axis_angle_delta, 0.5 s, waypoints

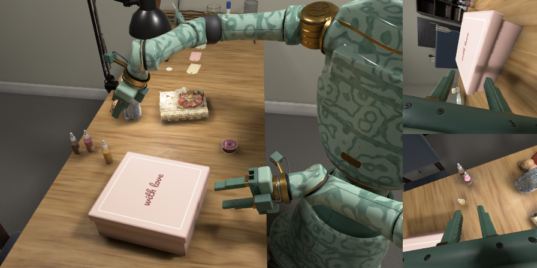R 603 -486 191, 33 -38 -87, -77 -64 -1, 29. L 531 -103 130, 68 -66 -32, -21 25 -95, 56. Camera 867 258 746, -45 -61 -65, -80 60 -1

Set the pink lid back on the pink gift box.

right position: 0.0 0.0 0.0
left position: -0.7 0.9 1.2; rotation: 0.62 0.78 -0.06 1.3
